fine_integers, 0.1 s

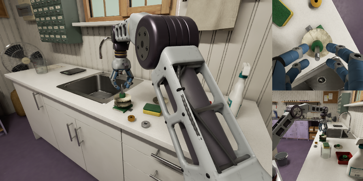R 986 76 142, 0 1 -100, -17 99 1, 33, tips 18 -25 147, 18 25 147, -18 26 147, -18 -26 146. Base. Head -14 24. Camera 331 167 407, 88 -23 -41, -25 -97 0
98576,7591,14181,2610,-31294,-170,3343,1842,-2465,14685,1842,2478,14661,-1842,2553,14660,-1842,-2644,14641,0,0,0,-2526,4227

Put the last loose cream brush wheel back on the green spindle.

98732,5794,16581,3019,-31255,-170,3177,1839,-2439,14710,1842,2443,14685,-1842,2380,14687,-1842,-2452,14658,4,-6,-5,-2499,4231
